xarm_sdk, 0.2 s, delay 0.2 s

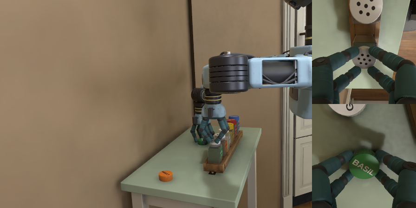R 485 -188 19, 0 0 -100, -81 59 0, 34, tips 18 -25 131, 19 25 131, -19 26 131, -19 -25 131. L 386 89 117, 1 0 -100, -99 10 -1, 13, tips 20 15 129, 19 -15 129, -19 -13 129, -19 14 129. Base. Camera 243 1046 420, 35 -92 -17, -94 -34 -7
right.set_servo_cartesian([484.7, -187.7, 19.5, -179.9, -0.1, -125.8])
right.set_gripper_position(258)
right.move_thumb(18.4, -24.9, 131.3)
right.move_index(18.6, 25.3, 131.4)
right.move_middle(-18.6, 25.6, 131.0)
right.move_ring(-18.6, -24.7, 131.2)
left.set_servo_cartesian([386.5, 88.9, 116.6, -179.6, 0.0, -96.0])
left.set_gripper_position(101)
left.move_thumb(19.9, 14.6, 128.9)
left.move_index(18.6, -15.0, 129.2)
left.move_middle(-18.6, -12.7, 129.0)
left.move_ring(-18.6, 13.9, 128.9)
base.move(0.0, 0.0, 0.0)

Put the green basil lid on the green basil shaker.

right.set_servo_cartesian([486.8, -187.8, 18.4, -180.0, -0.1, -125.8])
right.set_gripper_position(113)
right.move_thumb(18.4, -8.9, 126.3)
right.move_index(18.6, 3.3, 123.4)
right.move_middle(-18.6, 2.6, 123.0)
right.move_ring(-18.6, -3.7, 124.2)
left.set_servo_cartesian([387.2, 88.8, 117.0, -180.0, 0.1, -96.0])
left.set_gripper_position(0)
left.move_thumb(18.7, 4.3, 125.5)
left.move_index(18.6, 2.8, 121.4)
left.move_middle(-18.6, 4.8, 120.8)
left.move_ring(-18.6, -4.0, 120.7)
